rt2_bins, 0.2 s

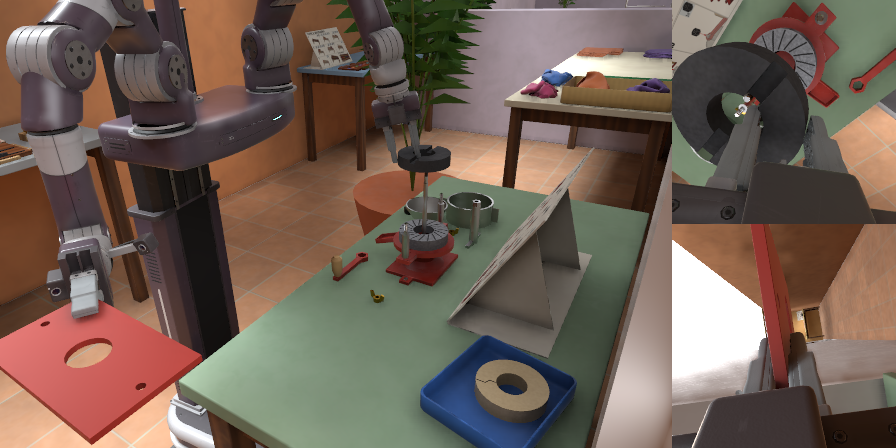R 296 -584 268, 79 -61 1, 0 -1 -100, 12. L 459 92 279, 20 8 -98, -90 -37 -21, 38. Base. Camera 803 -874 622, -43 79 -44, 89 46 -4

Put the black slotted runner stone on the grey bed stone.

0 128 128 128 128 128 128 254 128 128 128 128 128 128 160 128 128 128
